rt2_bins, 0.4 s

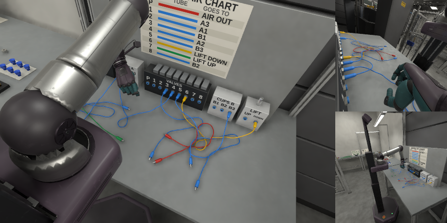R 498 80 965, 11 -37 -92, -78 -61 15, 13, tips 17 27 106, 17 67 108, 7 43 74, -10 40 66, -22 39 59. Base. Camera -39 -272 1584, 61 23 -76, 42 -90 7

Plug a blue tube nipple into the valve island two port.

0 113 145 118 133 114 77 219 128 128 128 128 128 128 128 128 128 128 128 128 128 128 128 128 128 128
